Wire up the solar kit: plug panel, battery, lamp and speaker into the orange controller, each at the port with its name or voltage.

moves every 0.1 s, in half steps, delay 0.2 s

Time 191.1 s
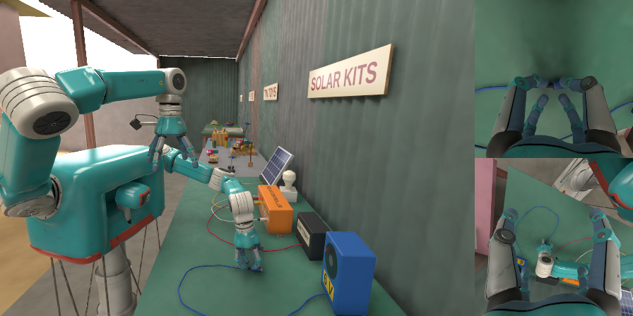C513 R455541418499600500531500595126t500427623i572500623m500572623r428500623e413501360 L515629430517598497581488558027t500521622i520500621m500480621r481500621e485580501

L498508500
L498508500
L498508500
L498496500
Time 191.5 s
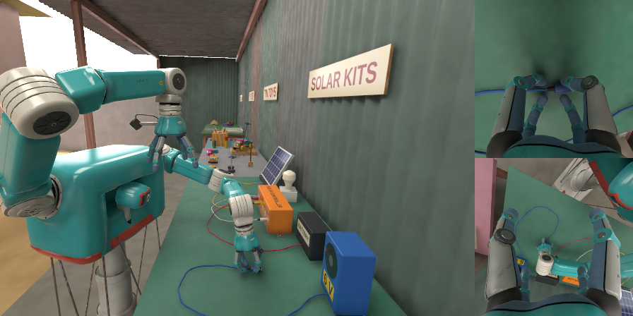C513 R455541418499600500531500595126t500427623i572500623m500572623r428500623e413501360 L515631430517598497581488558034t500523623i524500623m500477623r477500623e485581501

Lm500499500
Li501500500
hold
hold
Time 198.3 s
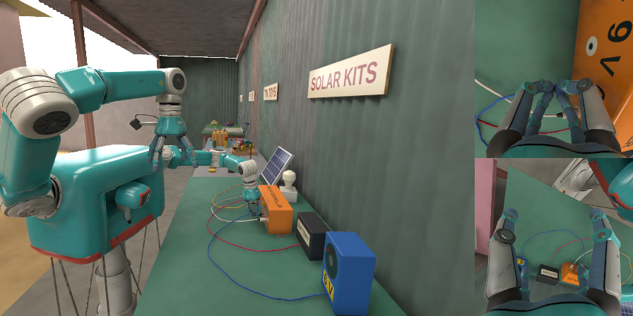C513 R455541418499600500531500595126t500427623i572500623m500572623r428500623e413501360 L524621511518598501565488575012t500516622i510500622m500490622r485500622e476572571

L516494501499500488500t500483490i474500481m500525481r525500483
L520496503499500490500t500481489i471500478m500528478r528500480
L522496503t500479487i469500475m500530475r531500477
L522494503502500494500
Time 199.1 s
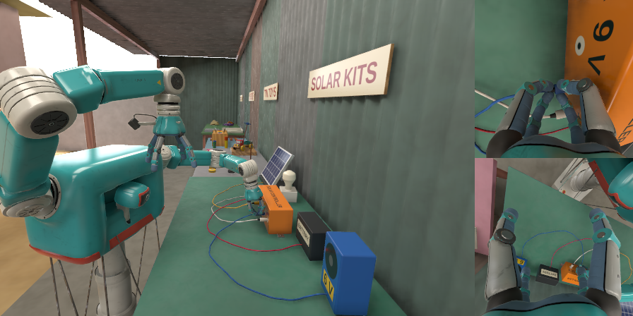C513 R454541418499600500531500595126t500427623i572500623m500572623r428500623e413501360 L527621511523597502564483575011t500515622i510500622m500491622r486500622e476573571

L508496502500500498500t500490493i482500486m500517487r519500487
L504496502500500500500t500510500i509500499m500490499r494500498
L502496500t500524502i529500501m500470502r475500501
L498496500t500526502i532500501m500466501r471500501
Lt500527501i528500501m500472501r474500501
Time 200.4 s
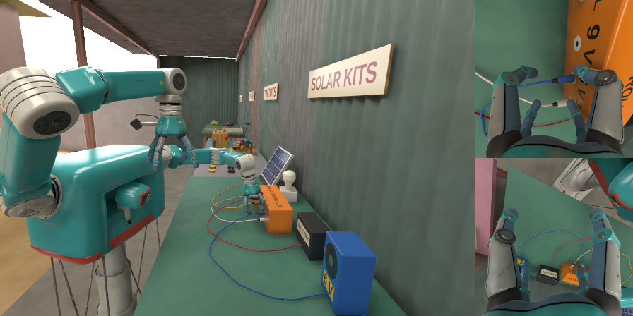C513 R455541418499600500531500595126t500427623i572500623m500572623r428500623e414501360 L522610511524597502564483575065t500542623i536500623m500464623r464500623e475567574

L442442497
L456456499
L468466500
L482480499
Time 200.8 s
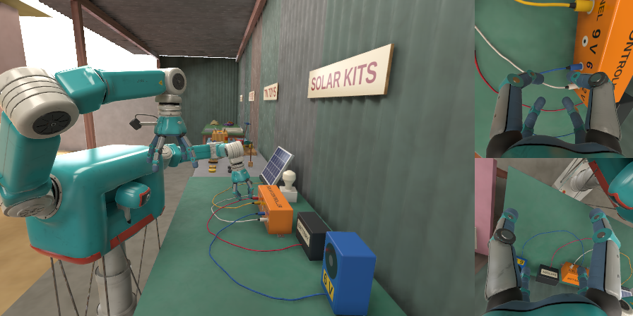C513 R455541418499600500531500595126t500427623i572500623m500572623r428500623e414501360 L509597510524597502564483575062t500539623i536500623m500464623r464500623e473560576

Li502500500m500498500
L498498500
hold
hold
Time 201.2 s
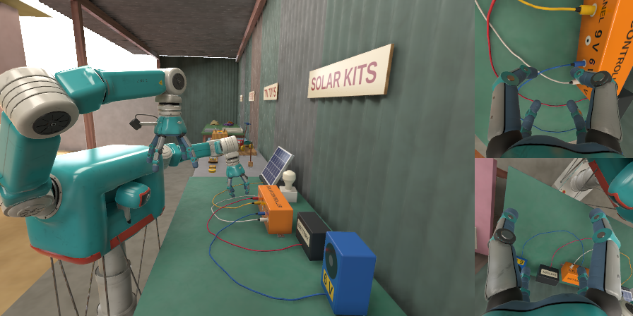C513 R455541418499600500531500595126t500427623i572500623m500572623r428500623e414501360 L506594510523597502564483575069t500542623i541500623m500459623r459500623e473559576

hold
hold
hold
hold
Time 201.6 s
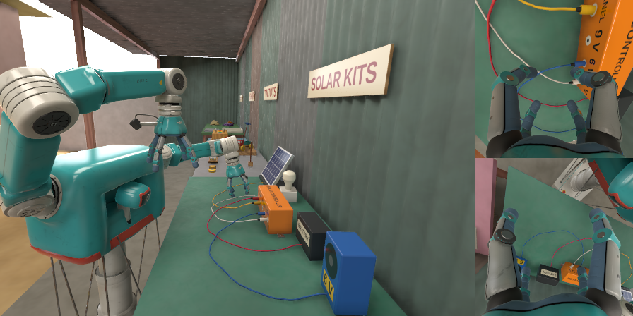C513 R455541418499600500531500595126t500427623i572500623m500572623r428500623e413501360 L506594510523597502564483575070t500542623i542500623m500458623r459500623e473559576

hold
hold
hold
hold
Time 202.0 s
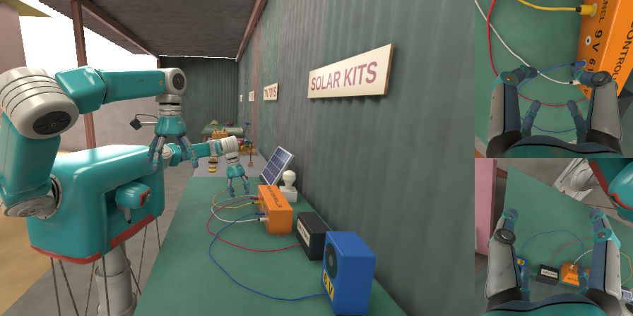C513 R455541418499600500531500595126t500427623i572500623m500572623r428500623e413501360 L506594510523597502564483575070t500542623i542500623m500458623r459500623e473559576

done
